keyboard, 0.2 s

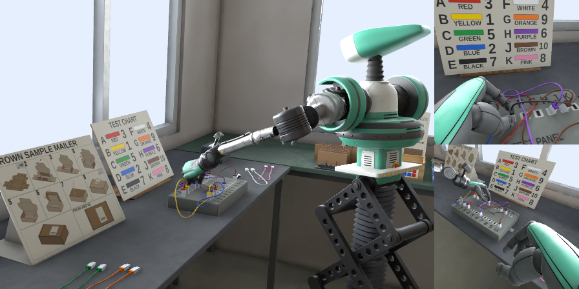R 313 434 2144, -5 87 -50, -100 -1 7, 10, tips 15 29 124, 15 64 125, 7 43 74, -10 41 66, -21 39 60. L -43 564 1963, 16 79 59, 97 -1 -25, 0, tips 14 -36 124, 18 -58 126, 7 -45 63, -10 -43 56, -22 -42 51. Base. Camera 635, 1 21 98, 100 -6 0

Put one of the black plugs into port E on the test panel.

R> x1 L> d1 f1 x1 thumb 2 -9 -6 index 2 9 -6
